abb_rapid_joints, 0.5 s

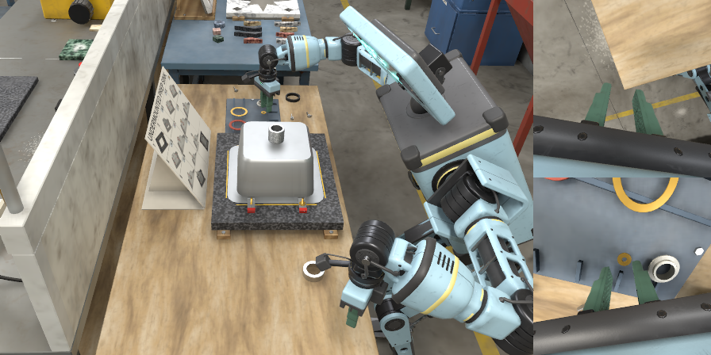R joints 124 72 -100 74 -87 81 -28, 513 -581 35, 0 0 -100, 50 -87 0, 29. L joints 148 92 -95 116 99 -108 -6, 371 486 190, 0 0 -100, -53 -85 0, 31. Torso joints 318. Base. Camera 608 1119 1076, -5 -77 -63, -100 4 3
T_ROB_R: MoveAbsJ [123.9,72.2,-100.1,74.3,-87.4,81.4,-28.0], vmax, fine, tool0;
T_ROB_R: g_MoveTo 28.8;
T_ROB_L: MoveAbsJ [147.9,92.0,-94.6,116.3,98.6,-108.3,-6.0], vmax, fine, tool0;
T_ROB_L: g_MoveTo 31.0;
Set_torso [317.8];
Set_base [0.0,0.0,0.0];

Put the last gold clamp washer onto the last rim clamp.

T_ROB_R: MoveAbsJ [122.8,70.5,-100.1,71.9,-87.1,80.3,-28.8], vmax, fine, tool0;
Set_base [0.1,-0.1,0.0];
